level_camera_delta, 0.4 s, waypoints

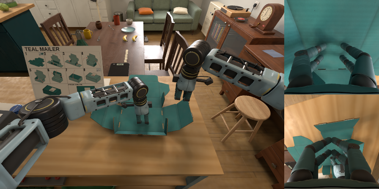R 171 432 388, 0 100 6, -18 6 -98, 0, tips 19 -7 130, 19 6 131, -19 6 130, -19 -8 130. L 10 577 374, 13 99 2, 3 -2 100, 33, tips 19 29 129, 19 -20 128, -19 -30 130, -19 30 131. Base. Head 0 47. Camera 595, 0 73 68, 100 0 0

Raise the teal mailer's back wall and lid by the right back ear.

R478502545530571529500t500502499i500497498m500498500r500504499 L499510499498500499513t500502501i500489503m500500500r500500500 B500500500
